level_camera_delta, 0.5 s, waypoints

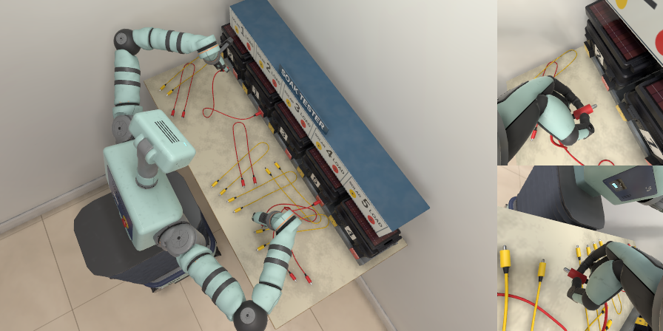R 81 1178 261, 19 97 13, -91 13 40, 1, tips 15 29 90, 16 48 92, 5 37 53. L -70 1067 846, 55 82 -16, 52 -48 -70, 3, tips 15 -26 90, 16 -46 92, 6 -38 52. Base. Camera 1265, 2 93 38, 100 -2 0

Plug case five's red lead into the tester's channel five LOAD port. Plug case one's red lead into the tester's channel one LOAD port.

R546466481512449461499t502519488i504481485m500500501 L514463535496513484497t502487493i503513491m500500501 B500500500
